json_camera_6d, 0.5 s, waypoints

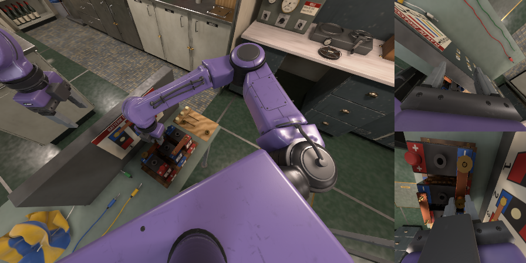R -173 37 571, -1 48 88, -95 -27 14, 24. L -384 -55 417, 0 47 88, 2 -88 47, 66. Base. Head -27 62. Camera 665, 0 -47 -88
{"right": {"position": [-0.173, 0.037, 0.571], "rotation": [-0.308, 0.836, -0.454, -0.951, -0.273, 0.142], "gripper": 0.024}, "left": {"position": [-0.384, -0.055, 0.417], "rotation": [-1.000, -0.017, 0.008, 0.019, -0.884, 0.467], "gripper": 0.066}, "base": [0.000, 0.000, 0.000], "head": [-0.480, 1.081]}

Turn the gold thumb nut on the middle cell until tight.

{"right": {"position": [-0.172, 0.037, 0.571], "rotation": [-0.998, -0.061, 0.034, 0.070, -0.880, 0.470], "gripper": 0.012}, "left": {"position": [-0.384, -0.055, 0.417], "rotation": [-1.000, -0.017, 0.008, 0.018, -0.884, 0.467], "gripper": 0.066}, "base": [0.000, 0.000, 0.000], "head": [-0.479, 1.081]}
